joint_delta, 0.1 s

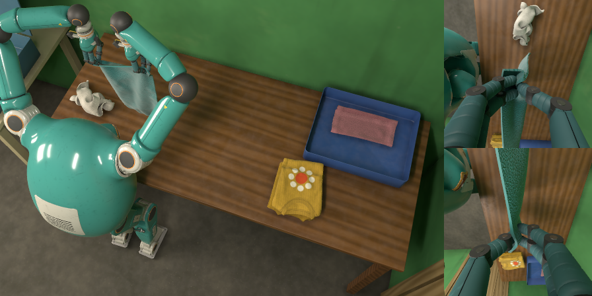R joints 153 63 -91 98 -46 108 -113, 355 -142 476, 1 -14 -99, 100 1 1, 0, tips 0 -7 146, 12 6 148, -12 5 148. L joints 154 56 -95 98 -42 95 71, 358 64 448, 0 1 -100, 100 1 0, 0, tips 0 8 143, 12 -10 146, -12 -6 144. Torso joints 453. Base. Camera -471 -795 1775, 42 18 -89, 34 -94 -3

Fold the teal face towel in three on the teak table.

R499503500502499500499500t500527484i500478489m500479489 L500497500499500500501500t500483491i500516493m500513494 B500498500
